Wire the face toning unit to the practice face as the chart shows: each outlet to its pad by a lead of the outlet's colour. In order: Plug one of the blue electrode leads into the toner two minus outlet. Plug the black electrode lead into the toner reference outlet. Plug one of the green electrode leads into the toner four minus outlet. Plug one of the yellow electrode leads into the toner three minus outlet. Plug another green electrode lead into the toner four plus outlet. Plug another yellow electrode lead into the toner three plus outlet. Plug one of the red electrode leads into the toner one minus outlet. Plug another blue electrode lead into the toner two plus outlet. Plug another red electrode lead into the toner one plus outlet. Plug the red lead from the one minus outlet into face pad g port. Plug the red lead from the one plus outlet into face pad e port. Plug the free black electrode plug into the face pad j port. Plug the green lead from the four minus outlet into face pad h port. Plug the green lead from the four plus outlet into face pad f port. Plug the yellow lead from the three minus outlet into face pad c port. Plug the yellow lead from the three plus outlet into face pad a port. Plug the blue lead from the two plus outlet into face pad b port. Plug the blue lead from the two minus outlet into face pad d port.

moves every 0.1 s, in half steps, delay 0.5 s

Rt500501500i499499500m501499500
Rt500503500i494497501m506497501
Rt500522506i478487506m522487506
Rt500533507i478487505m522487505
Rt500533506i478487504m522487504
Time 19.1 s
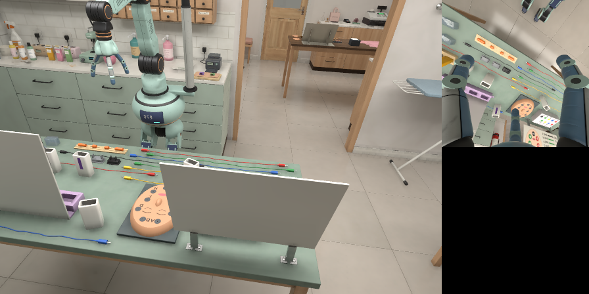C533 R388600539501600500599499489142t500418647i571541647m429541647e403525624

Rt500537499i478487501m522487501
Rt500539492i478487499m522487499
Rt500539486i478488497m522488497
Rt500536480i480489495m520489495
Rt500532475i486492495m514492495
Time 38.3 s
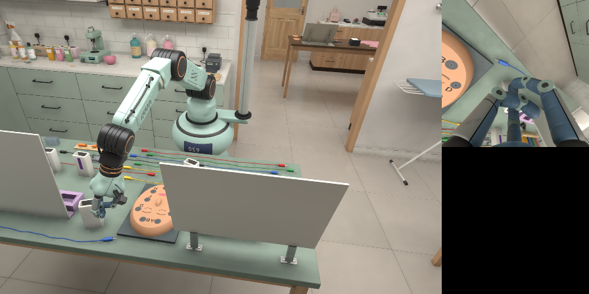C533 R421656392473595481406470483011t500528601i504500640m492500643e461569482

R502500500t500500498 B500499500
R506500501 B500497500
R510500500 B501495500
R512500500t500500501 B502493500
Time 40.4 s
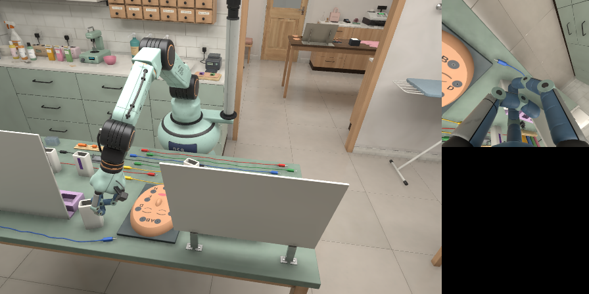C533 R421654392473594480406469483011t500528602i504500640m492500643e452561483

R510500500 B501495500
R508500500 B500497500
Rt500500501
hold
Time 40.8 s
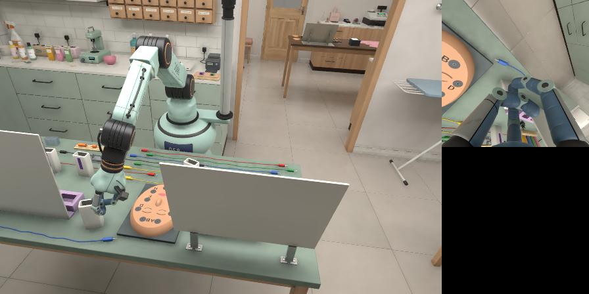C533 R421654392473594480406469483011t500528603i504500640m492500643e449559483

hold
Rt500500501
hold
hold
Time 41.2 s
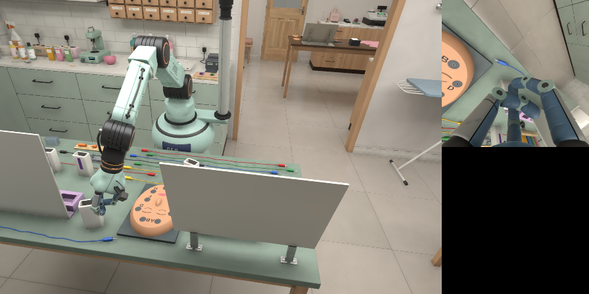C533 R421654392473594480406469483011t500528601i504500640m492500643e448559483

Rt500500499
Rt500500498
hold
hold
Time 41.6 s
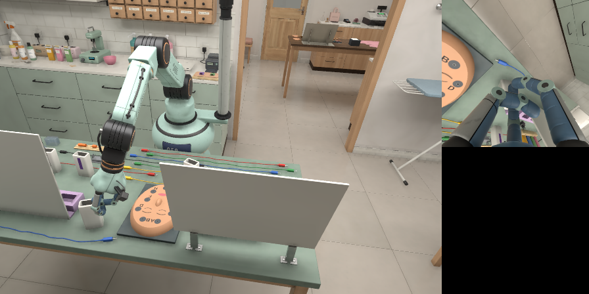C533 R421654392473594480406469483011t500528602i504500640m492500643e448559483

Rt500500501i507506507m494509504
Ri514511507m490511504
Rt500500502m491509503
Rt500500501i509506502
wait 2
Rt500500499
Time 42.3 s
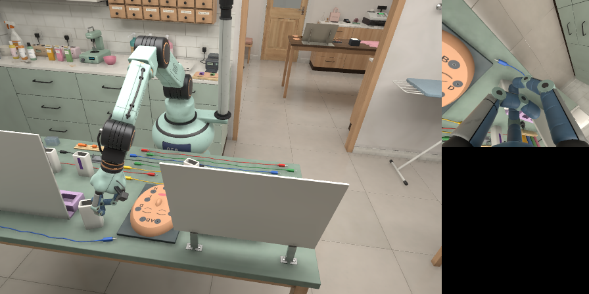C533 R421654392473594480406469483015t500528601i506502643m490504645e448559483

Rt500500498
Rt500500499
hold
hold
R500518502500500498500t500500501
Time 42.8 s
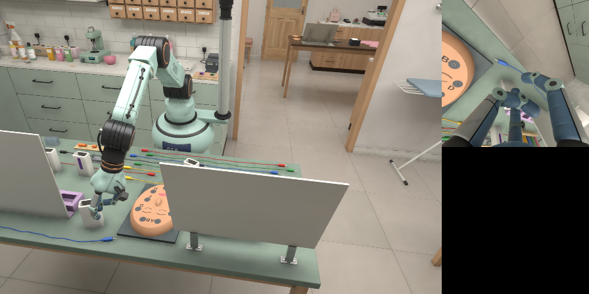C533 R421654392473594480406469483030t500528602i518510647m482510647e448559483

R499536504503500495500
R499554504511502486500t500500501
R499564504517502477500
R498566502520502471500
R498560502521502469500
R498550502515502477500
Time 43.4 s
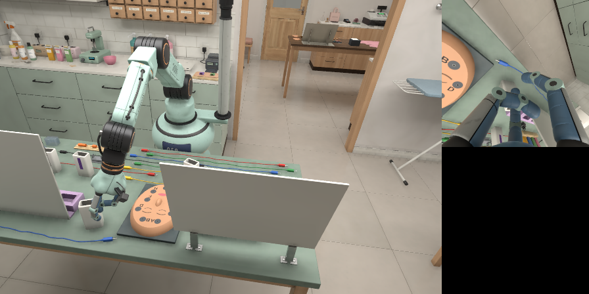C533 R421657392474595481406470483030t500528602i518510647m482510647e447560483

R498538502509500486500
R498526502
R500518500
R502510500500500498500
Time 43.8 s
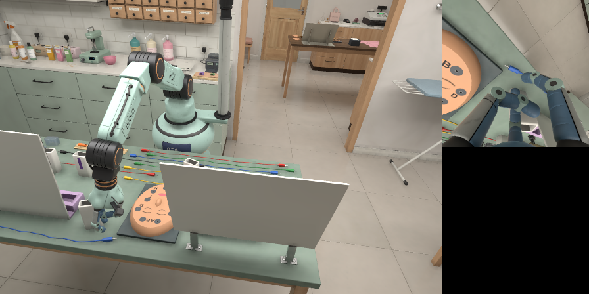C533 R422670393490599494402489482030t500529602i518510647m482510647e443570477

R500506500
hold
R500502500
hold
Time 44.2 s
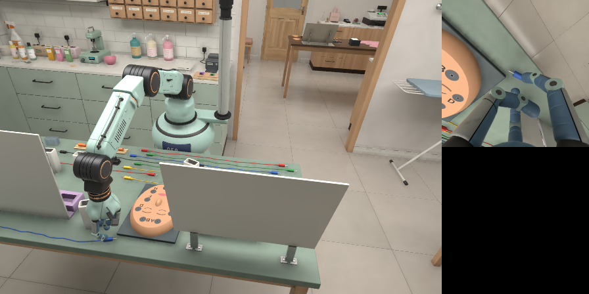C533 R421678394499600500402499482030t500528602i518510647m482510647e439581472

hold
R498518502
R495534503
R496534501
R498524500
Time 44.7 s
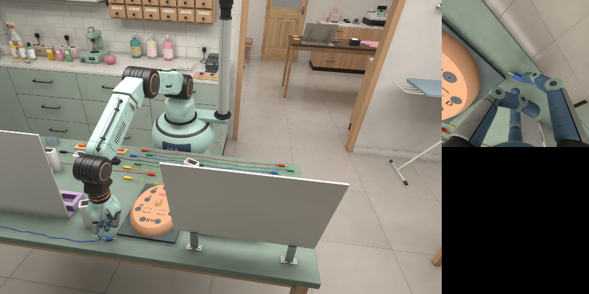C533 R421679394500600500402500482030t500529602i518510647m482510647e438582472

R500512500
hold
Ri501501500m500501500
hold
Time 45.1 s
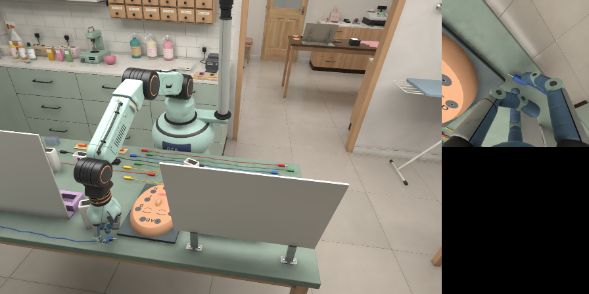C533 R421683394500600500402500482030t500529602i518510647m482510647e438584471

R500502500i492495500m509495500
Ri488493498m512493498
Ri489494498m510494498
Ri497498500m503499500
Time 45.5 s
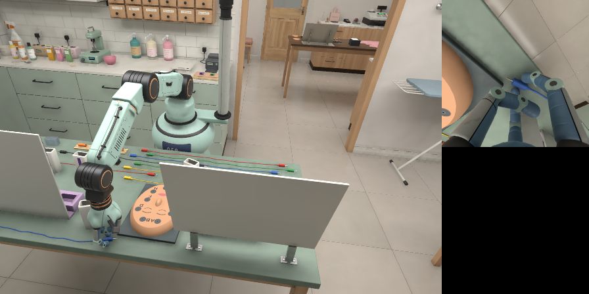C533 R421685394500600500402500482030t500529602i518510647m482510647e438585471

Ri498501500m502502500
hold
Ri499501500m502502500
hold
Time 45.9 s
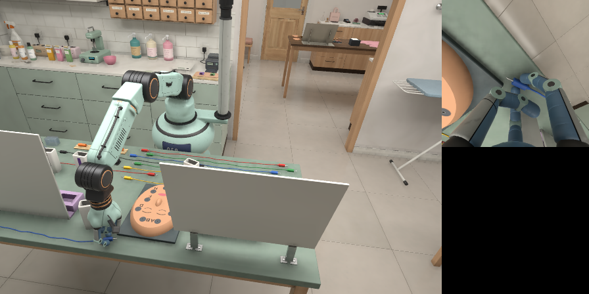C533 R421685394500600500402500482023t500529602i513507647m488507647e438585471

hold
hold
hold
R498498500
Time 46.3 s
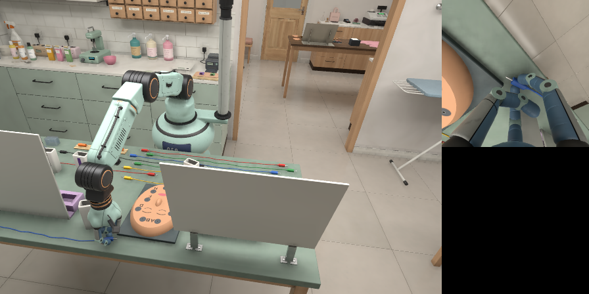C533 R421685394500600500402500482021t500529602i512506647m488506647e438585471

R500494498500502500500
R509494496500504500500t500500499
R520496494500508500500
R524500493500510500500m502500499
R526500493500510500500t500500501
R524500493500510500500
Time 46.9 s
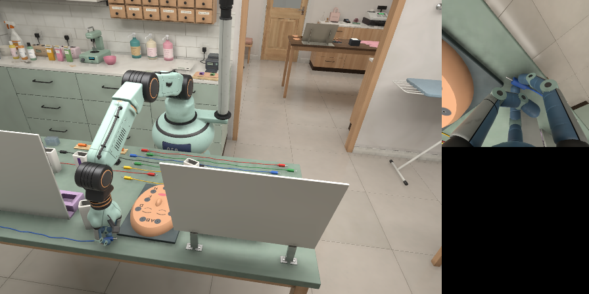C533 R421685394500600500402500482022t500528602i513507648m488507648e438585471

R524498491500510500500
R524500491500508500500
R524500491500508500500
R524500493500510500500
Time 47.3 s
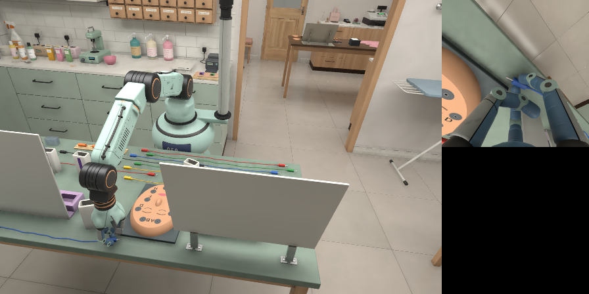C533 R424684393500600500401500487022t500528601i513507648m488508648e439585470

R524500493500510500500
R524500491500510500500
R524500491500510500500
R524500493500510500500
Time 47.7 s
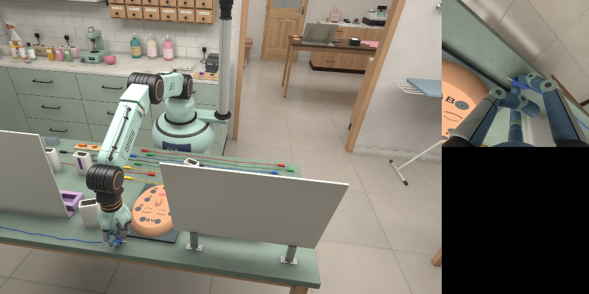C533 R429684391500600500400500494022t500529602i513507648m488508647e442586470

R524500493500510500500
R524504491500510500500
R522508492500508500500
R513506497
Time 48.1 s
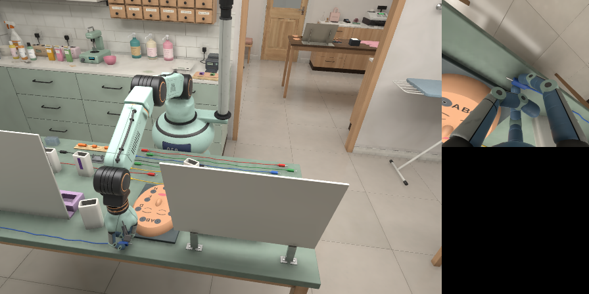C533 R435684389500600500400500503022t500528603i513507648m488508647e445588469

R504502499
hold
hold
Ri502501500m496503500
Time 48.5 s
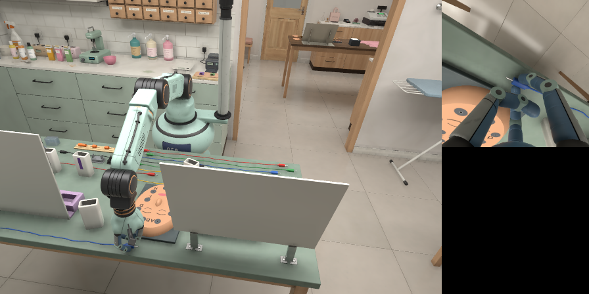C533 R441685387500600500401500510022t500529602i513507648m488508647e448590468

Ri504502500m493504500
Ri505503500m491505500
R500500500500502500500i505503501
hold
Ri502501502m501499501
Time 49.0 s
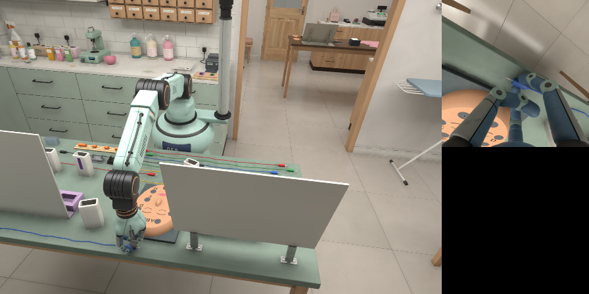C533 R442685387500600500401500511022t500529603i513507648m488508647e448591467

Ri499499502m506496501
Ri496498502m510494501
Ri494497501m505497500
Ri493496499m501500499
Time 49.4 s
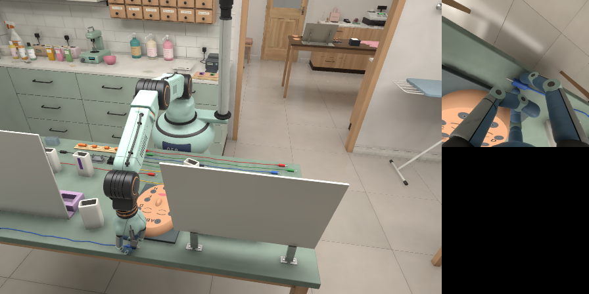C533 R442685387500600500401500512031t500529602i516509647m480512647e448591467

Ri493496496
Ri497498496
Ri503502498m499501500
Ri508505499m499501500
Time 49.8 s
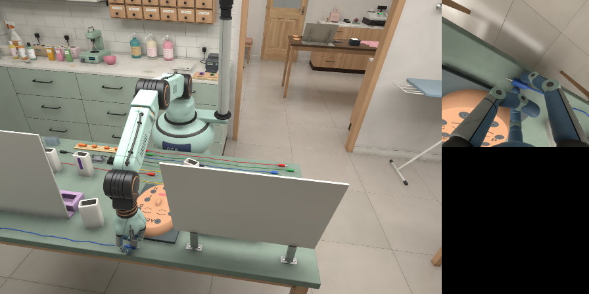C533 R442685387500600500401500512028t500528603i516509649m484510649e448590467

Ri510506500
Ri503502501m499501500
Ri499499502
R494490501498498489500i496498501m499501500
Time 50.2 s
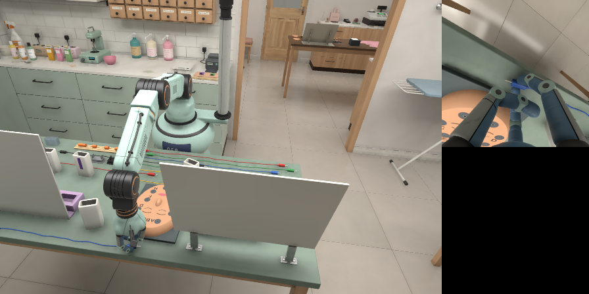C533 R442685387500600500401500512023t500529602i510506647m485509648e448591467

R485476501497498473500
R477474501496498458500
R473486503496498450500i500500499m500499500
R471494502495498444500i501501500
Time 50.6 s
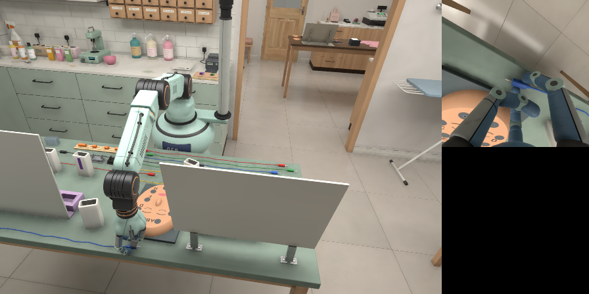C533 R442685387500600500401500512029t500529603i518511646m484510647e448591467

R471494500496498442500i502501500
R473494501495498452500
R475498503497498467500
R483502503498498479500
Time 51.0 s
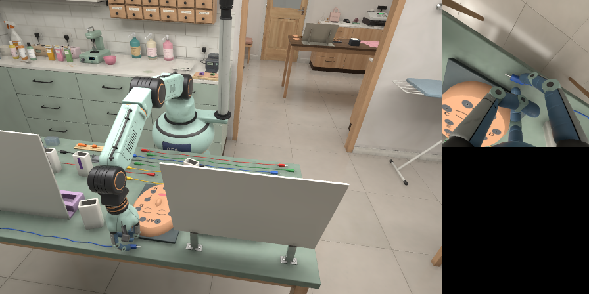C533 R440681387517599498402517510027t500529603i515509647m484510647e442590468

R490504500i500500499m500500499
R496504499
hold
hold
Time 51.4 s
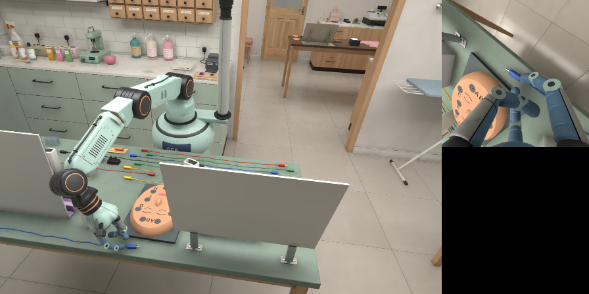C533 R435679387552585496415552508028t500529603i516509647m484509647e428601469

hold
R502506500500508500500
R506510501498516500500
R508512500498512500500
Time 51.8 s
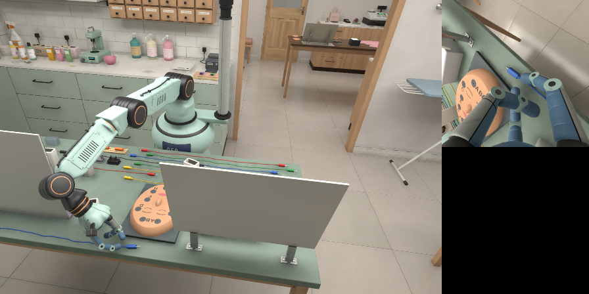C533 R432680387560580495420560506028t500529603i516509646m484509647e424609469

R511516498500504500500
R511522498
R508520500
R506512501m498501501
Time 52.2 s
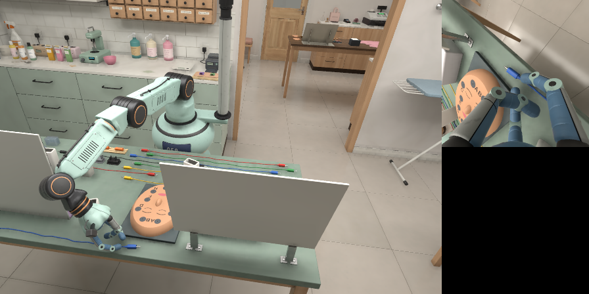C533 R433680387560580494420560508028t500529602i516510646m484509646e424607470

R504508501i501501502m495503503
Ri502503503m492504504
Ri503505503m489506504
Ri491498501m504498502
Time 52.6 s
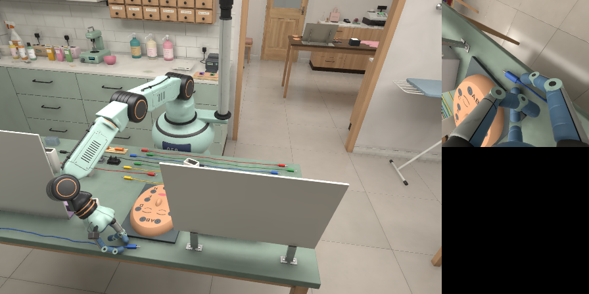C533 R435684387559580491421560512027t500528603i516510646m485509646e425604470

Ri481491489m517490490
Ri482492489
Ri489496492m512495492
Ri492501496m509500496
